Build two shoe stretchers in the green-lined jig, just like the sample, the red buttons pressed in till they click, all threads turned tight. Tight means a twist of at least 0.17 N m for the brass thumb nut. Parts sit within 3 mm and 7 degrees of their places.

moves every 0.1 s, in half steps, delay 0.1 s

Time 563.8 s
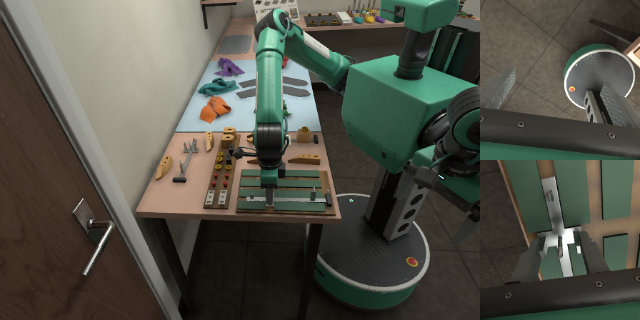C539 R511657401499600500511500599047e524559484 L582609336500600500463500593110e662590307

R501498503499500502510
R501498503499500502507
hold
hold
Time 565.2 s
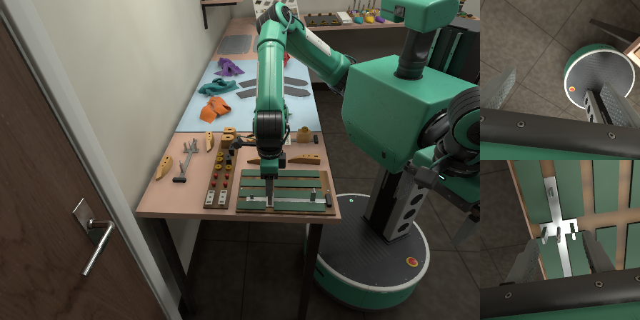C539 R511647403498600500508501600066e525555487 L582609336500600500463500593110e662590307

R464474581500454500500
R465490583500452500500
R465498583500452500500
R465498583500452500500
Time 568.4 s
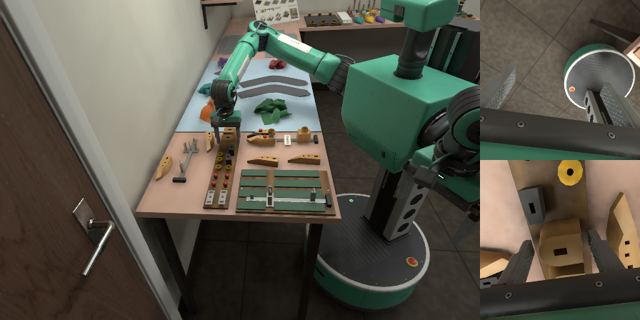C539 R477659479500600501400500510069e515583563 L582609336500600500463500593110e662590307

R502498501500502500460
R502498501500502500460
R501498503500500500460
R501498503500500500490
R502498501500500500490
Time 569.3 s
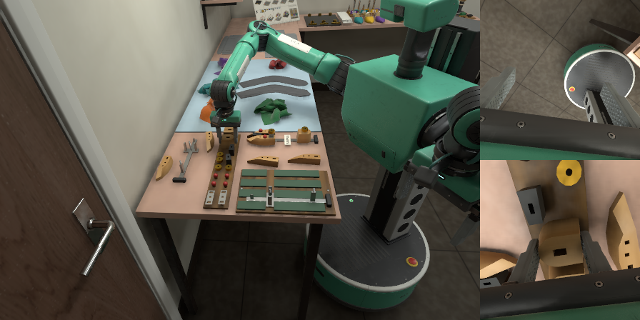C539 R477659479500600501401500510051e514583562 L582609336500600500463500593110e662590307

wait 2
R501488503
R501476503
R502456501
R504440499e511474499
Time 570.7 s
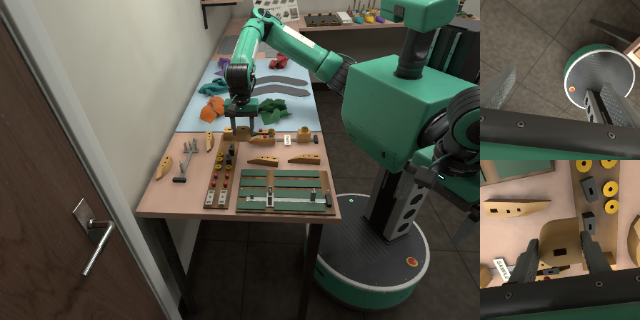C539 R495638458500600501401499511051e516569550 L581609336500600500463500593110e662590307

R566496422
R566498424
R568498423e500478420
R568498423e504476415
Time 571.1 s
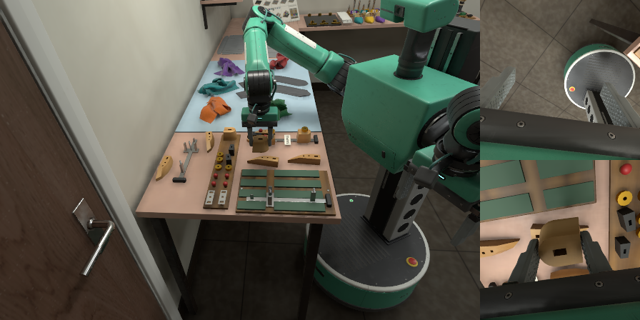C539 R509638440500600501400499510051e514565534 L582609336500600500463500593110e662590307

R568496423
R566498424
R565498426
R566498424
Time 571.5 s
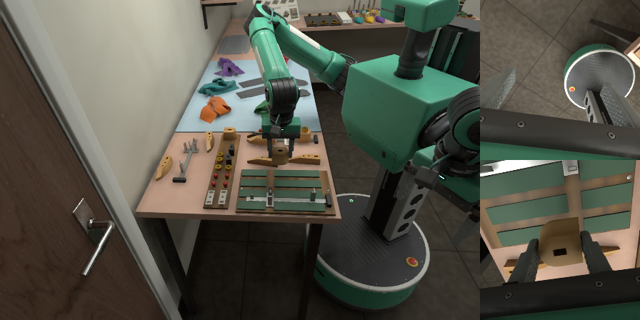C539 R524638423499600501400499510051e515560515 L582609336500600500463500593110e662590307

R565498426e523488413
R563498427
R559502433
R551508443
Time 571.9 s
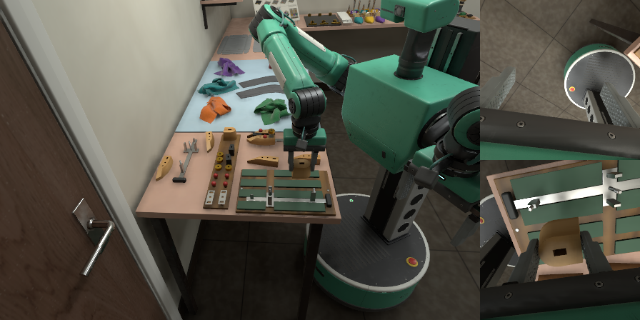C539 R538638406499600501400499510051e520558496 L582609336500600500463500593110e662590307

R535514463
R519516481
R508510496
R504502501
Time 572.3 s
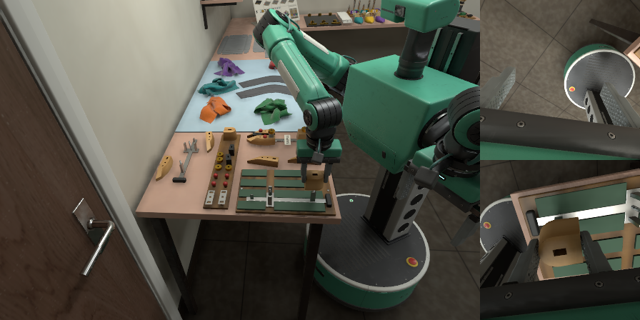C539 R544641398499600501400499510051e522559486 L582609336500600500463500593110e662590307

hold
hold
R501506503
R504512501
R504514501
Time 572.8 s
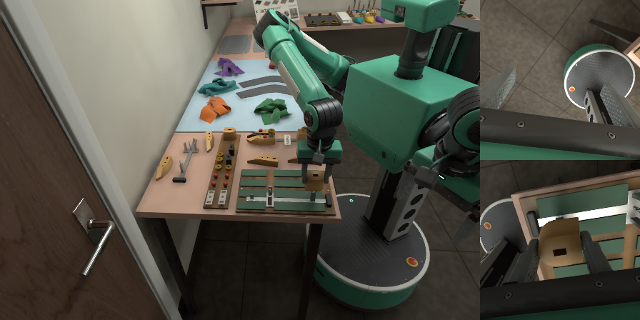C539 R544642398499600500400499510051e522559485 L582609336500600500463500593110e662590307

R501510503501500503500
R499510504
R501512503500500500500
R501520503
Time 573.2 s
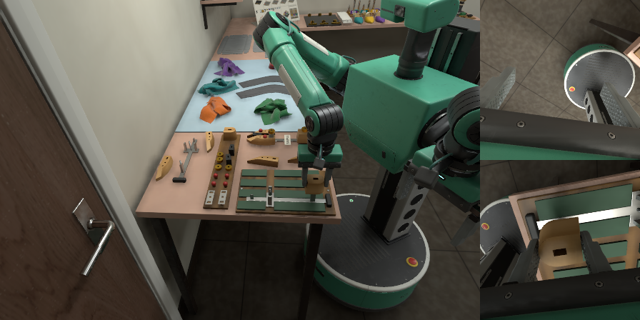C539 R544645398498600501400498510051e522560484 L582609336500600500463500593110e662590307

R501524503
R501528503
R501530503
R501528503
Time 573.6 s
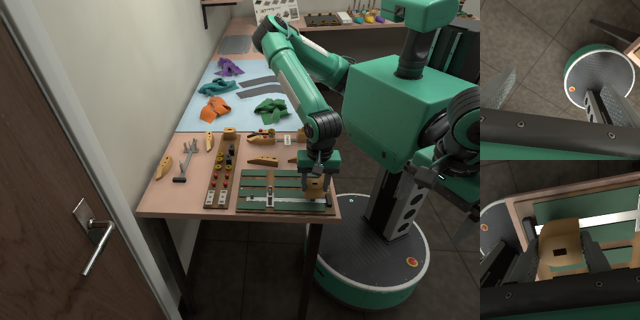C539 R544651398499600501400498510051e521563482 L582609336500600500463500593110e662590307

R501526503
R501522503e501506490
R501514503
R501506503
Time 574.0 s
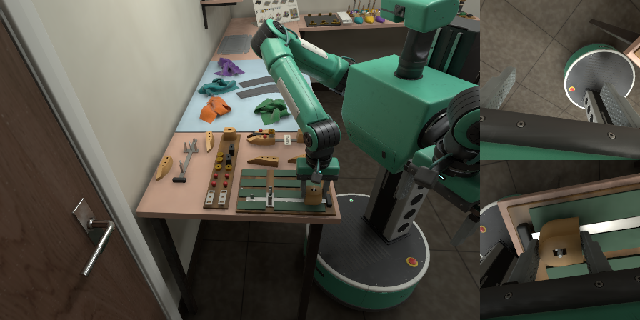C539 R544657398499600501400499510051e521565480 L582609336500600500463500593110e662590307

hold
hold
R501500503500500500510
R501500503500500500507
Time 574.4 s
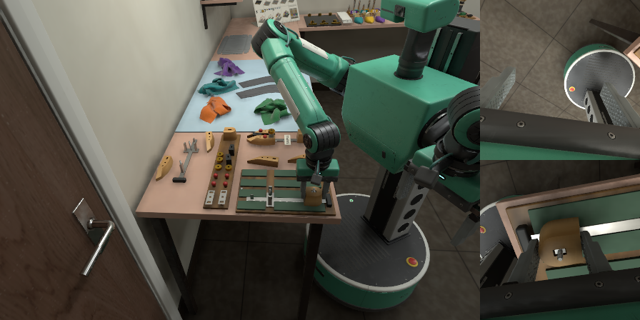C539 R544658398499600501400498510051e521565480 L582609336500600500463500593110e662590307

hold
hold
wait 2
R501488503
R501474503
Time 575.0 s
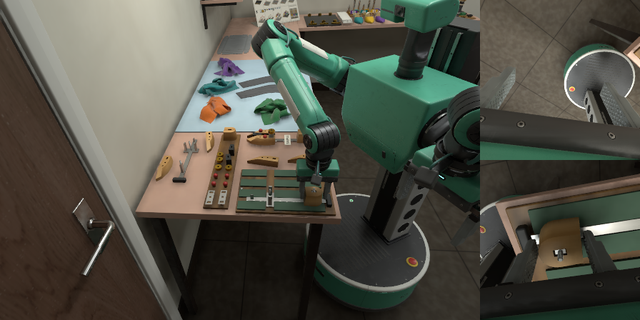C539 R544658398499600501400499510058e521565480 L582609336500600500463500593110e662590307

R501454503
R496440507500500500476
R476444530
R451458556
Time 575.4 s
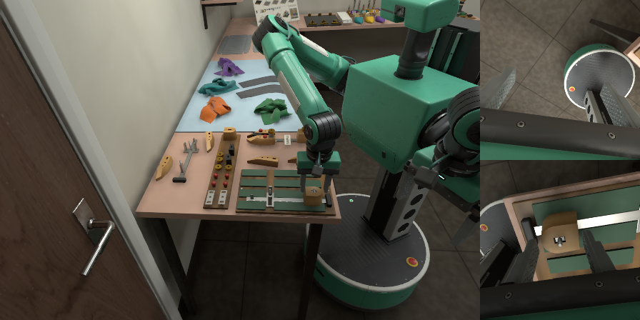C539 R544649398499600501400499510045e521562483 L582609336500600500463500593110e662590307

R436476572
R430490577e476502583
R430498577e479504581
R432498575e481510582
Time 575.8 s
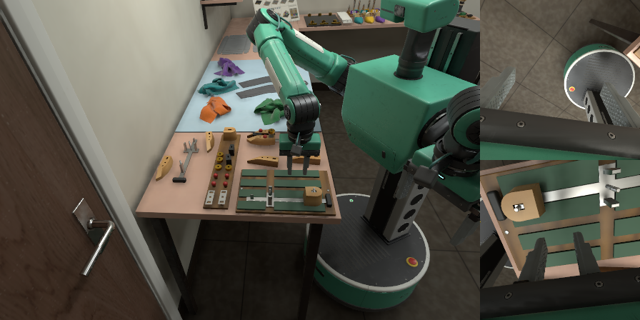C539 R531643412499600501400499510034e517560500 L581609336500600500463500593110e662590307

R432500577e483514581
R429500578e485516581
R429500578499500502500e489518581
R432500577e493520577
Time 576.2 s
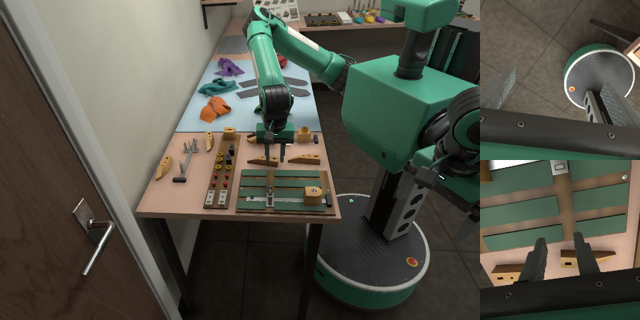C539 R516643429499600501400499510034e513563519 L582609336500600500463499593110e662590307

R430500577e496522574
R430498577e499522569
R430500577e501522565
R432500575e502524561
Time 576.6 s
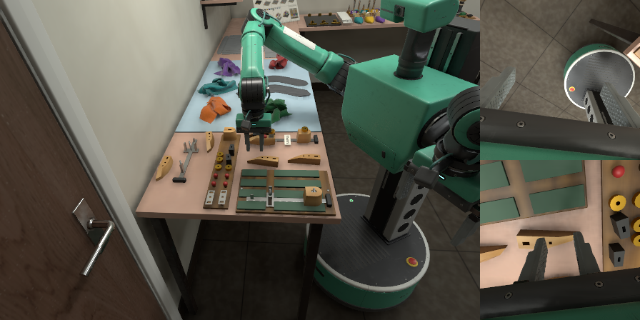C539 R500643445499600500400499510034e513567536 L582609336500600500463500593110e662590307

R436504572e502524553
R442510566e503524545
R452524554e499526535
R464536541e495526522
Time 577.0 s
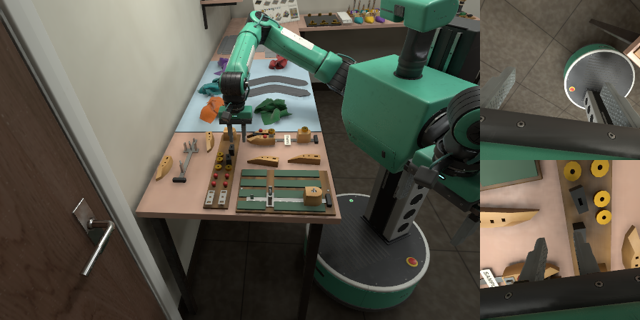C539 R486644461499600500400499510034e514572549 L582609336500600500463500593110e662590307

R480536523
R493528508
R499516502
hold
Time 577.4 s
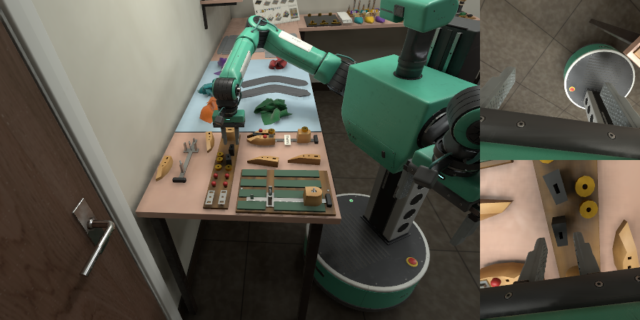C539 R481652466499600501400499510034e513577552 L581609336500600500463500593110e662590307

hold
R501498503
R501500503
R502510501500502500500
R502522501
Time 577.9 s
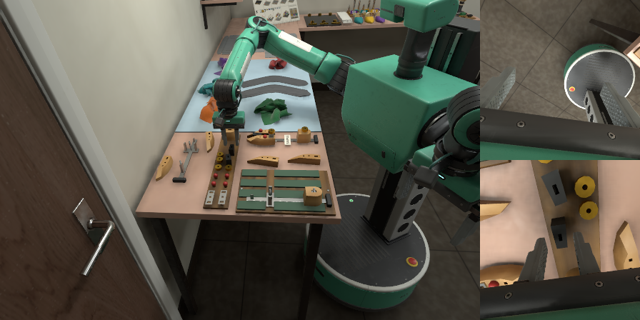C539 R481653466499600501400499510034e512577552 L582609336500600500463500593110e662590307

R501524503
R501520503
R502510501
hold
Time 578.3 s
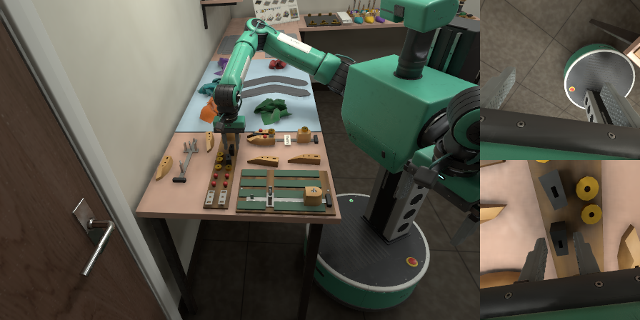C539 R481658466499600501401499510034e511579552 L581609336500600500463500593110e662590307

hold
R501498503500500500466
hold
hold
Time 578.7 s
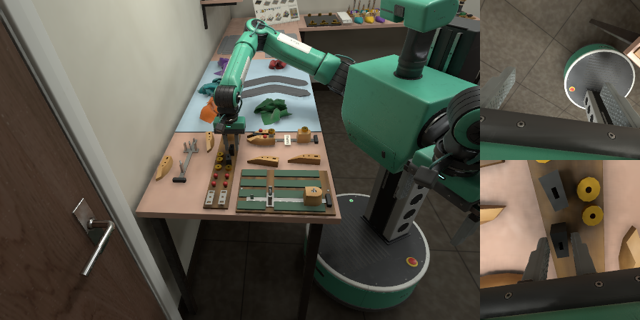C539 R481658466499600501401499510018e511579552 L582609336500600500463500593110e662590307

hold
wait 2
R500490500
R500478500
R503458497500504500500
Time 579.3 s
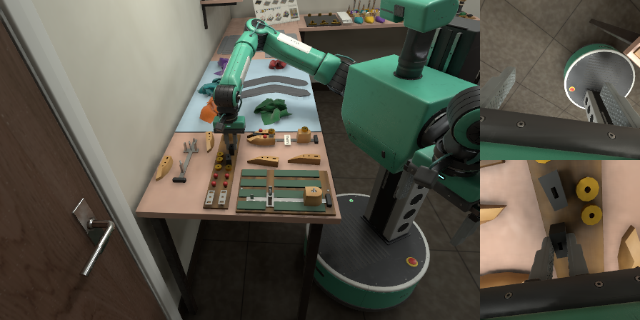C539 R481657466499600501401499510017e511579552 L582609336500600500463500593110e662590307

R505446489500510500500e508474488
R512448462500528500500e503464463
R518458435500546500500e497462436
R523476421500556500500e495468423
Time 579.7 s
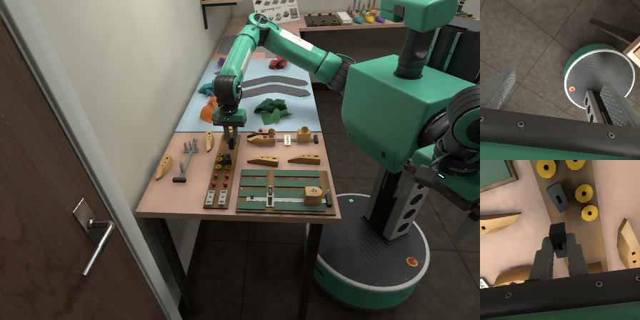C539 R482647460499600501403499525017e513574549 L582608336500600500463500593110e662590307

R524490417500558500500e494474419
R525496420498558499500e496478419
R525498420498560499500e498480418
R523498421500560500500e504482415
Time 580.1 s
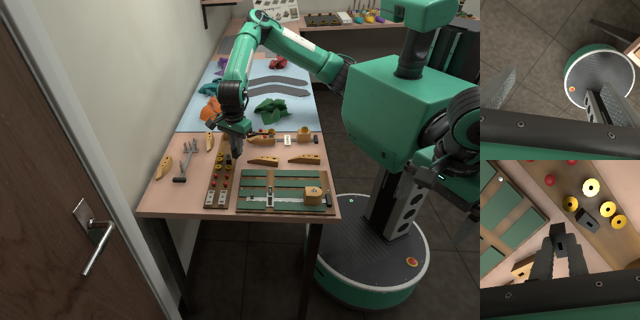C539 R487645442499600501424499564017e512567531 L582609336500600500463500593110e662590307

R525500420500558500500e506482414
R526500418497560501500
R523498421499558502500
R521498425500556500500
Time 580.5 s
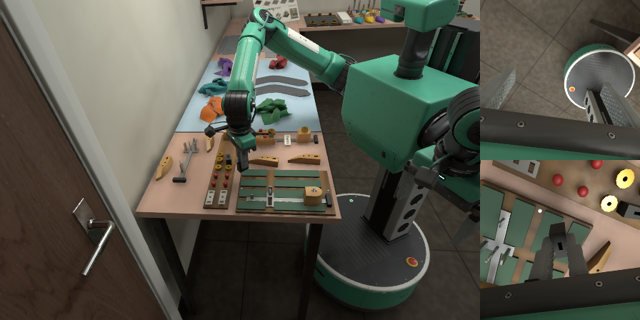C539 R492645424499600501459499591017e513563513 L582609336500600500463500593110e662590307

R523500426498556499500
R522506431498552499500
R518508443500544500500
R513512460500530500500
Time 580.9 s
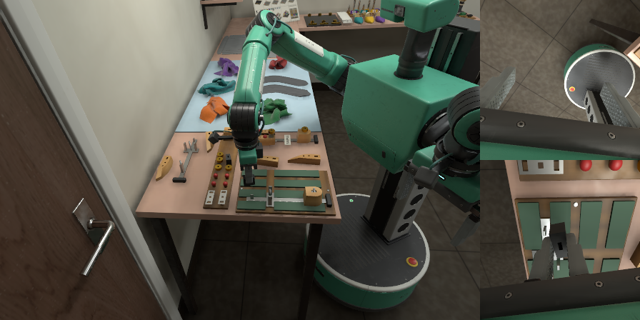C539 R497646407499600501498499600017e517561496 L582609336500600500463500593110e662590307

R507516477499518502500
R502510492
R502502501498502499500
hold
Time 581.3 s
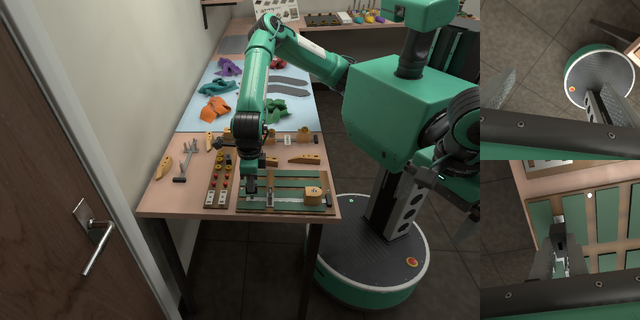C539 R498648402498600500510500600017e518562489 L582609336500600500463500593110e662590307

hold
R499502502502502501500
R499508502502504501500
R501510503
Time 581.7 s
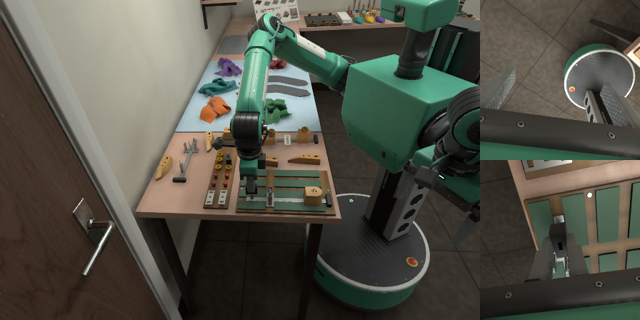C539 R498649402499600501511499599017e518563489 L582609336500600500463500593110e662590307

R501510504500502500500
R501508504
R501510503
R502516501
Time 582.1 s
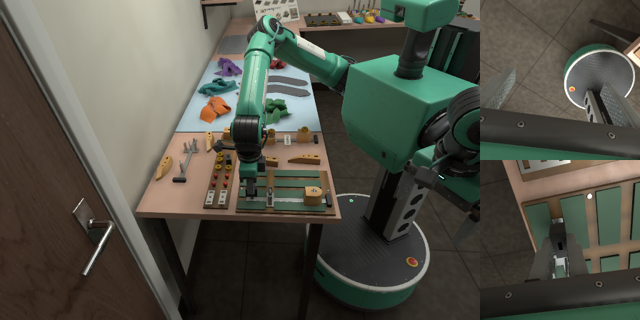C539 R498652403499600501513499599017e518564488 L582609336500600500463500593110e662590307

R502520501
R501518503e501506490
R501512503e502504492
R501504503
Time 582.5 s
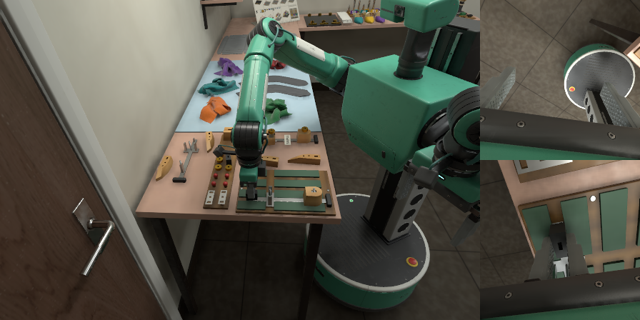C539 R498656403499600501513499599017e518565487 L582609336500600500463500593110e662590307

hold
hold
R501502503500500500510
R501502503500500500507
R501500503
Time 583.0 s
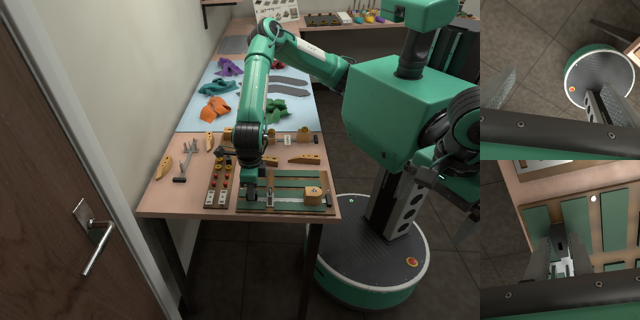C539 R498656403499600501513499599025e518565487 L582609336500600500463500593110e662590307

hold
hold
hold
R501488503
R501476504
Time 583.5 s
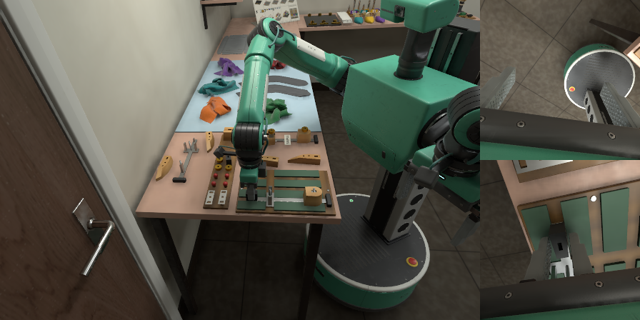C539 R498656403499600501513499599024e518565487 L582609336500600500463500593110e662590307

R496462513500494500500
R489454528500484500525
R478462552500470500500
R467474573498458499500
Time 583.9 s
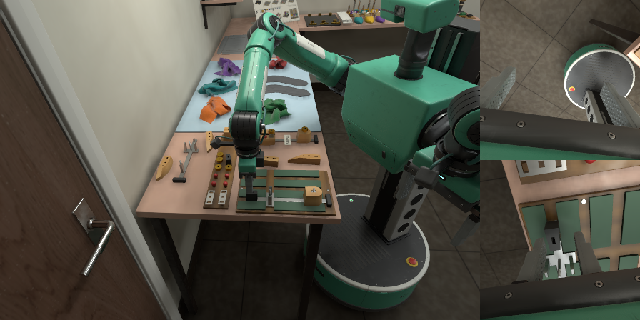C539 R496648406499600501504499600047e518562491 L582609336500600500463500593110e662590307

R463488585498452499500
R463496585500450500500
R464498583500450500500
R464498581500450500500e486514573
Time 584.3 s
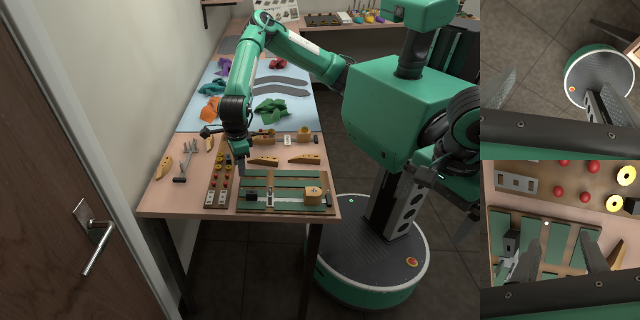C539 R488646424499600501468499595049e513563508 L582609336500600500463500593110e662590307

R464498583500452500500
R463498585500452500500
R463500585500450500500
R464500583500450500500
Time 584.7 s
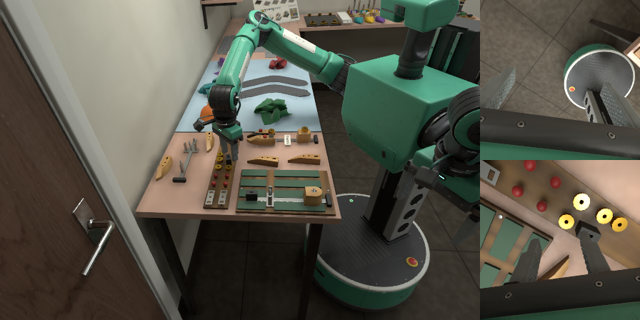C539 R480646442499600500436499577049e511567526 L582609336500600500463500593110e662590307

R464498583500452500500e501522563
R464498583500452500500
R464498583502450501500
R464500583501450503500
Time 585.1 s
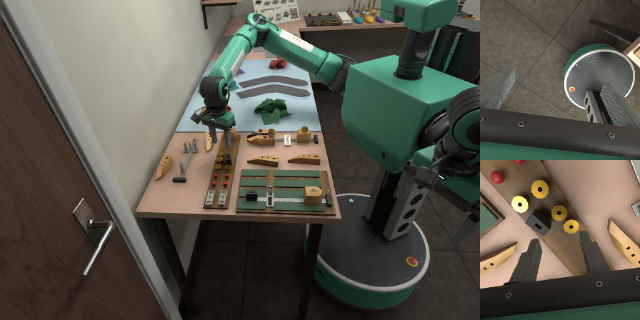C539 R471646460500600500412499548049e511572541 L582609336500600500463500593110e662590307

R464500583500452500500
R464500581500452500500e509522551
R465502577500454500500e509520545
R469508572500458500500e508524540
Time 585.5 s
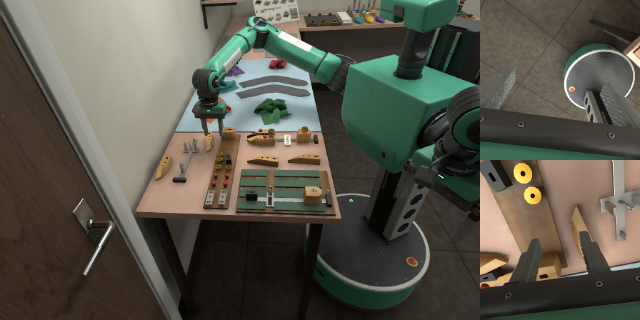C539 R463646478499600501401499513049e513578555 L581609336500600500463500593110e662590307

R475522561500464500500e505526531
R479532548500472500500
R487534527500482500500
R496528513
